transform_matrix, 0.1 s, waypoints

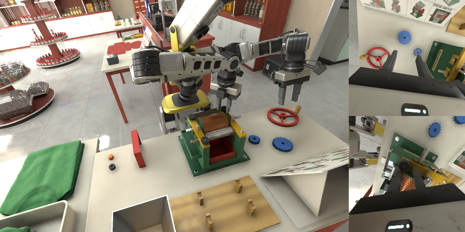R 268 92 199, 0 -1 -100, 76 65 -1, 30. L 344 327 233, 20 1 -98, 4 -100 0, 50. Base. Camera 810 -191 661, -77 10 -63, 21 97 -11
right matrix: -0.650 0.760 -0.003 0.268 0.760 0.650 -0.005 0.092 -0.002 -0.006 -1.000 0.199; gripper: 0.030
left matrix: 0.978 0.040 0.205 0.344 0.039 -0.999 0.008 0.327 0.205 0.000 -0.979 0.233; gripper: 0.050
base: 0.000 0.000 0.000

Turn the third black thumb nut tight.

right matrix: -0.647 0.762 0.002 0.248 0.762 0.647 -0.004 0.115 -0.004 -0.001 -1.000 0.199; gripper: 0.029
left matrix: 0.979 0.039 0.200 0.343 0.039 -0.999 0.006 0.327 0.200 0.002 -0.980 0.233
